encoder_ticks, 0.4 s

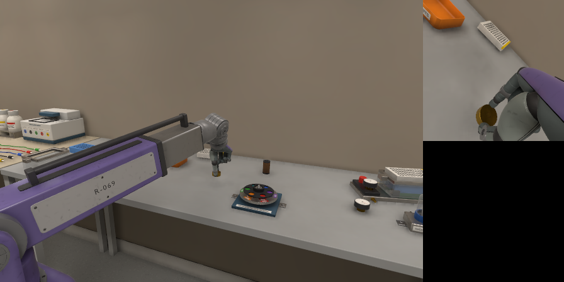R joints 19 99 126 20 -67 -33, 723 -155 57, 0 0 -100, 98 21 0, 11, tips 15 22 122, 15 64 122, 7 33 77, -8 29 70, -16 30 60. Torso joints 516. Base. Camera -132 -501 431, 88 38 -27, 40 -92 0
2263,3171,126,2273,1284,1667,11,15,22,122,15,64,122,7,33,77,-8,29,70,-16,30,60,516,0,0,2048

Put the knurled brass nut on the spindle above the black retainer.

2381,3189,151,2376,1175,1458,0,16,34,119,17,52,120,7,32,72,-8,28,64,-16,30,58,516,0,0,2048
